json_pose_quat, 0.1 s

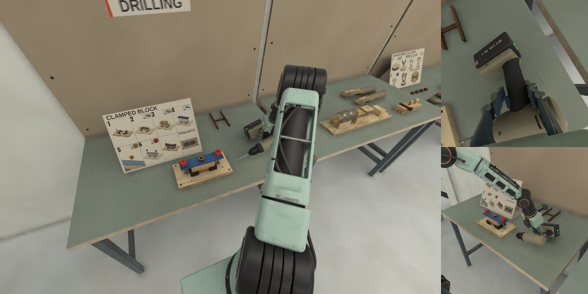R 600 -395 90, 34 -10 -94, -18 -98 4, 52. Base. Head -21 46. Camera -3 105 778, 65 -25 -72, -36 -93 0
{"arm": {"position": [0.600, -0.395, 0.090], "rotation": [0.035, 0.980, -0.087, 0.174], "gripper": 0.052}, "base": [0.000, 0.000, 0.000], "head": [-0.372, 0.801]}

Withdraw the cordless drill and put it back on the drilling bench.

{"arm": {"position": [0.604, -0.394, 0.083], "rotation": [0.006, 0.974, -0.098, 0.202], "gripper": 0.024}}
